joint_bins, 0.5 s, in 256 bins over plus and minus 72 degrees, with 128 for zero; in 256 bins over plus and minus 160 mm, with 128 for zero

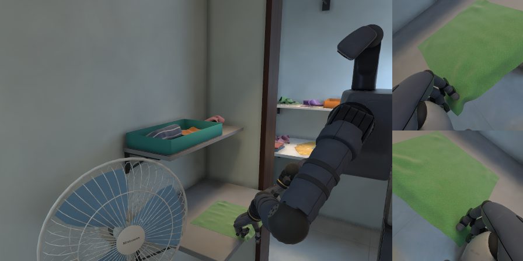R joints 13 40 -60 117 8 -62 63, 367 -91 778, -12 16 -98, 98 17 -9, 34, tips 15 13 124, 15 80 126, 6 43 74, -10 40 66, -22 39 60. L joints 22 52 -70 117 14 -51 67, 372 146 778, -13 -15 -98, -97 21 9, 34, tips 15 -13 124, 15 -80 126, 6 -44 74, -10 -40 66, -22 -39 59. Torso joints 763. Base. Camera 19 1109 1419, 52 -83 -21, -85 -53 0

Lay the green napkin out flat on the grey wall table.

116 127 130 131 98 137 139 89 128 128 128 128 130 128 128 128 128 128 128 128 128 128 128 112 128 134 132 94 132 144 89 128 129 128 128 127 127 128 128 128 128 128 128 128 128 128 128 128 128 128
